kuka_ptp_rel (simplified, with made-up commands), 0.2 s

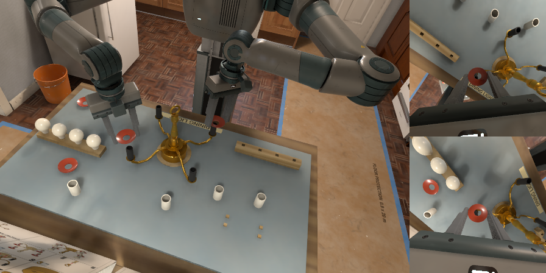R joints 84 30 -86 93 -90 89 18, 626 -121 131, -7 7 -100, -70 70 10, 57. L joints 84 37 -88 131 -99 88 -38, 462 117 139, 7 -7 -99, 74 -66 10, 56. Torso joints 789. Base. Camera 1111 212 757, -67 -13 -73, -30 95 10

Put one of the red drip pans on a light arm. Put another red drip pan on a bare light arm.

R: PTP_REL {A1 0.05, A2 -0.14, A3 -0.07, A4 -0.10, A5 0.02, A6 0.13, A7 -0.06}
R: GRIP(50.6)
L: PTP_REL {A1 -0.58, A2 1.15, A3 -0.30, A4 0.21, A5 -0.67, A6 -0.43, A7 -2.26}
L: GRIP(50.4)
